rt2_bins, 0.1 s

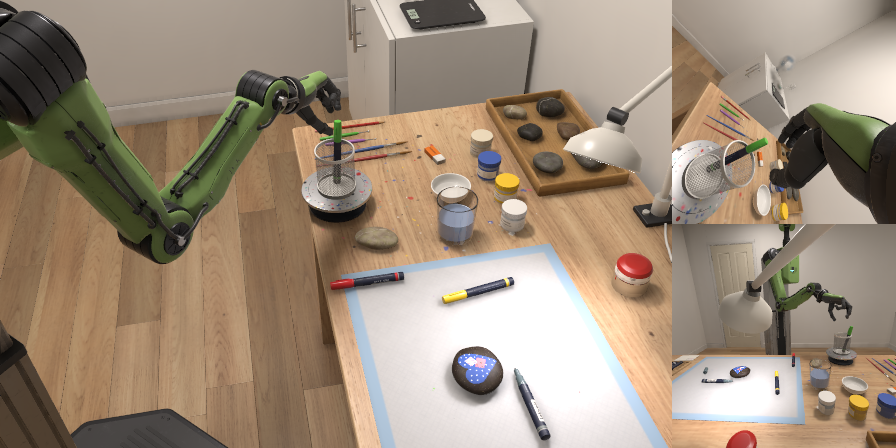R 618 -171 230, 44 -32 -84, 86 43 29, 42, tips 15 18 124, 24 75 125, 6 76 125, -10 40 66. Camera -302 -896 980, 59 47 -66, 58 -81 -5

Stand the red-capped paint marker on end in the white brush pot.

0 125 120 124 144 142 110 143 128 128 128 128 128 128 128 128 128 128 128 128
